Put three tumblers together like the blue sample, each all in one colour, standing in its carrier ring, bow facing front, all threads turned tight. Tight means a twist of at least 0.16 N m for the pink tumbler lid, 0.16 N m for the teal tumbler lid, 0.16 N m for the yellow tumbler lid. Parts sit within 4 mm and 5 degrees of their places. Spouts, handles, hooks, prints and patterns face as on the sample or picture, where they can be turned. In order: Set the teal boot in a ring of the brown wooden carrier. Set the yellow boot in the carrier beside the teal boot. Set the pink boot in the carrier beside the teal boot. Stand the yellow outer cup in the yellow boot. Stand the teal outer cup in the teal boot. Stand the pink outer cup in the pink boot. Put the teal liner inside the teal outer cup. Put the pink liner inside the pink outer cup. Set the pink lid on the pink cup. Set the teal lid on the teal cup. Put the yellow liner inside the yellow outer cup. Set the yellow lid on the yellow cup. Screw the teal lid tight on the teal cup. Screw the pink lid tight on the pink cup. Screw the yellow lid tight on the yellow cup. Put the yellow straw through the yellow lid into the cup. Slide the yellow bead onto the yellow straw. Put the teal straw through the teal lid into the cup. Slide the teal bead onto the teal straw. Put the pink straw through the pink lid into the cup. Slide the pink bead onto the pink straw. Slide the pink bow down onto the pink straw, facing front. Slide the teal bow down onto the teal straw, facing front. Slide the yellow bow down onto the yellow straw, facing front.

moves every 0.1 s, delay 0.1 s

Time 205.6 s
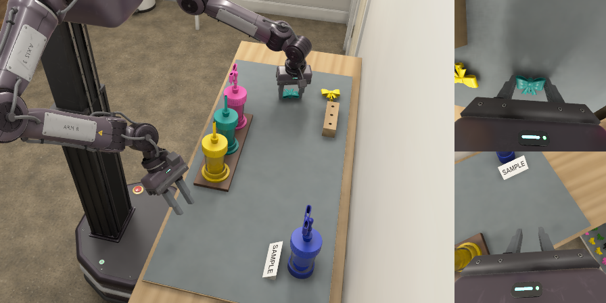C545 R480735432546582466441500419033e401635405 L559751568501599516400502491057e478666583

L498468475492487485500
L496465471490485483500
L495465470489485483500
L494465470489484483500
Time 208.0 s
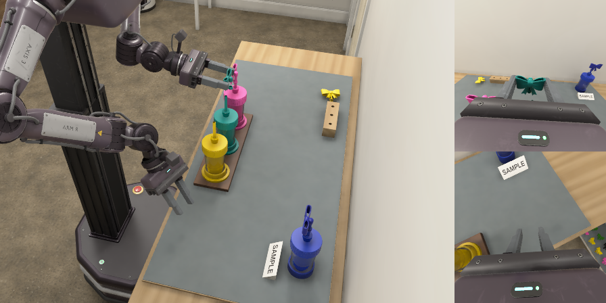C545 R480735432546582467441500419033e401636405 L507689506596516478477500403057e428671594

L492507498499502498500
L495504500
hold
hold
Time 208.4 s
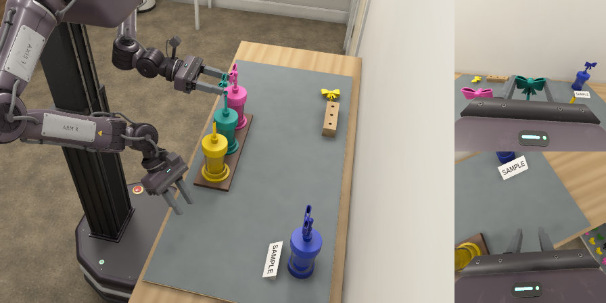C545 R480735432546582467441500419033e401636405 L504692505596514475475500403057e425670594

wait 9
L500501502500499501500
L500503503500497502500
L500505502
L500505501
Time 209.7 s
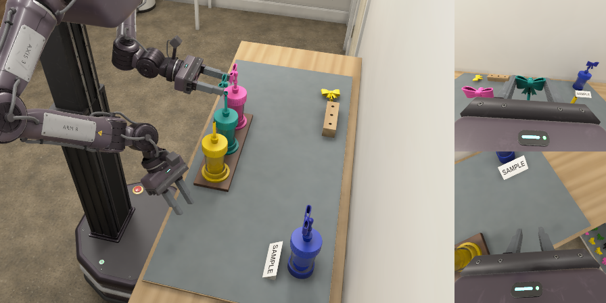C545 R480735432546582467441500419033e401636405 L505693506596516477477499403057e424670593

L500504501
L499503501
L499502502
hold
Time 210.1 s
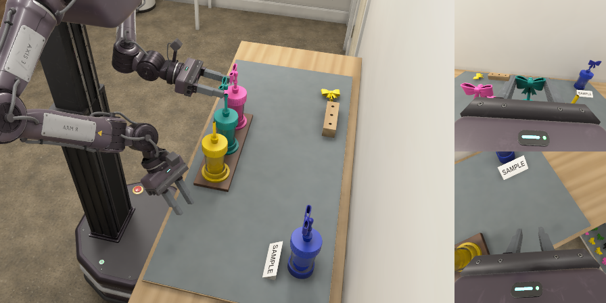C545 R480735432546582467441500419033e401636405 L505695505596516478478499402057e424670592

hold
hold
L499500501500500500517
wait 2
L500500501
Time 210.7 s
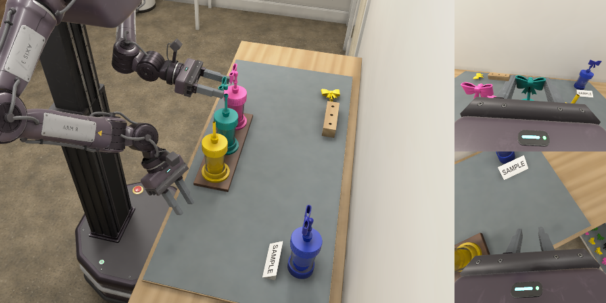C545 R480735432546582467441500419033e401636405 L505695506596516478478499403057e424670592

hold
hold
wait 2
L499494501501500503500
L500488501502500508500
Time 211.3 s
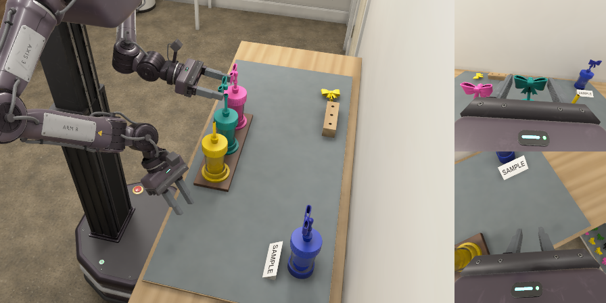C545 R480735432546582467441500419033e401636405 L505695505596516478478499403074e424670592

L500485501503501513500
L500485501504501516500
L500491501503500511500e508503495
L500497501e523506499
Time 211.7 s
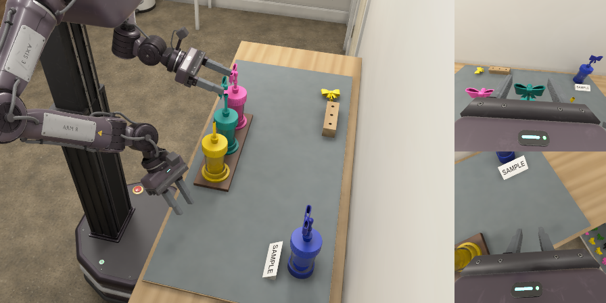C545 R480735432546582466441500419033e401636405 L505689505592534478477500403074e422670591

Le528506502
Le527505501
L500499502501500502460e525505498
L500498502503500509460e516504492
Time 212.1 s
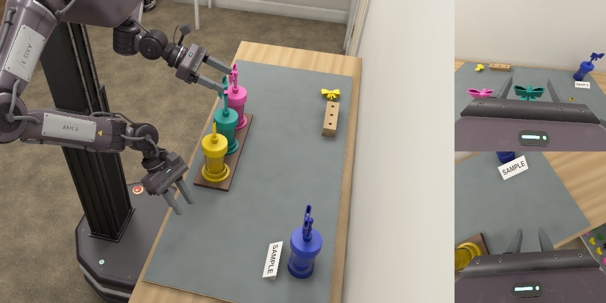C545 R480735432546582467441500419033e401636405 L505689505590537479477500403074e433672592

L500497501503500513460
L500498501502500511500
L499500501502501507500
L499499501501500503460
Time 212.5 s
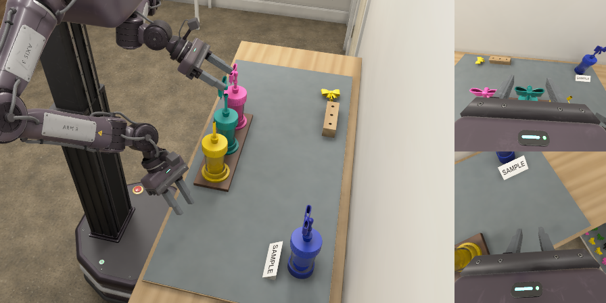C545 R480735431546582467441500419033e401636405 L506688505584551480477500403060e436673588

L499499502500500500460
L499500502500500499466
hold
hold
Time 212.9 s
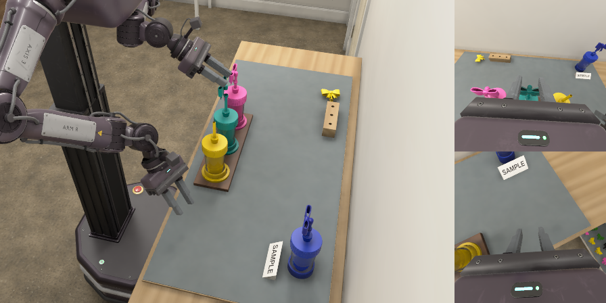C545 R480735432546582467441500419033e401636405 L505688505582553480476500403034e436673588

hold
hold
hold
hold
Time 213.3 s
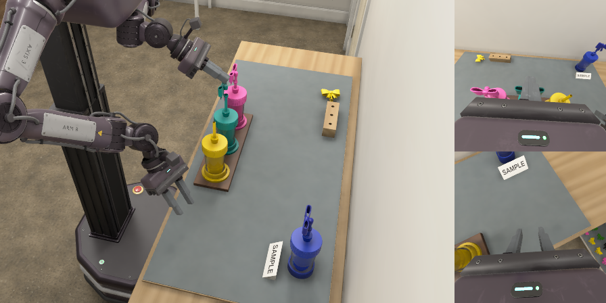C545 R480735432546582467441500419033e401636405 L505688505583553480477500403000e436673588

hold
L499504501
L499509501e495499502
L499511502e491498502
L499511502e491498502
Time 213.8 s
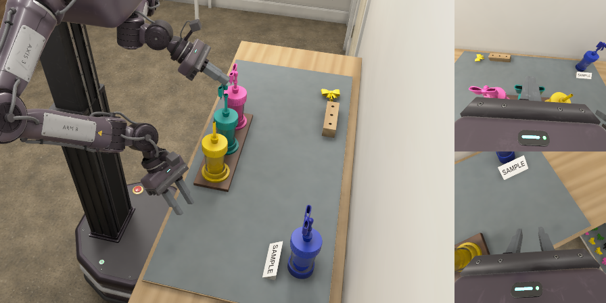C545 R480735432546582467441500419033e401636405 L505690505583553480477500403000e435673588

L499511502e492499502
L500512501500500501500e493499501
L500512501e493498501
L499512501e492498501
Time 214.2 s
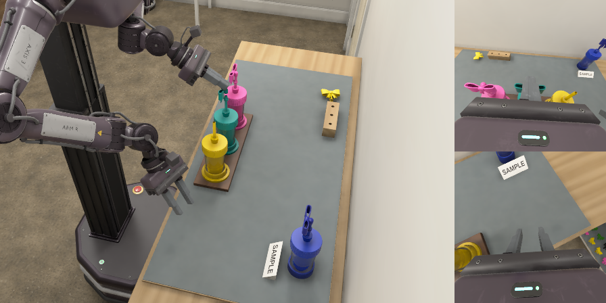C545 R480735432546582467441500419033e401636405 L505695505583553480477500403000e431672589

L499512502e492499501
L499511502e492499500
L499507501
hold
